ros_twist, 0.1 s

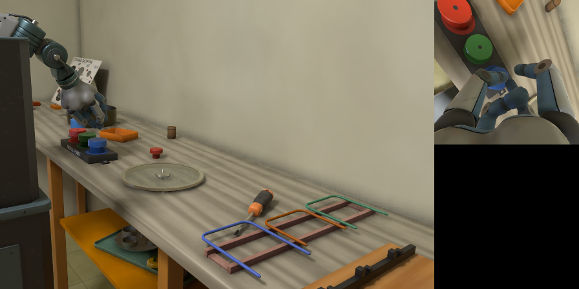R 239 -386 114, 19 -53 -83, -94 -35 0, 0, tips 0 -10 158, 33 0 157, 0 10 157, 24 0 98. Base. Camera -947 62 370, 76 -60 -24, -61 -79 4

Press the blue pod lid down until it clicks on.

twist: {linear: {x: -0.003, y: 0.003, z: 0.027}, angular: {x: 0.00, y: 0.00, z: 0.00}}
gripper: {position: 0.006}
thumb: {thumb_x: 0.000, thumb_y: -0.055, thumb_z: 0.000}
index: {index_x: -0.055, index_y: 0.000, index_z: -0.006}
middle: {middle_x: 0.000, middle_y: 0.053, middle_z: -0.008}
ring: {ring_x: -0.049, ring_y: 0.000, ring_z: 0.145}
cmd_vel: {linear: {x: 0.000, y: 0.000}, angular: {z: 0.00}}
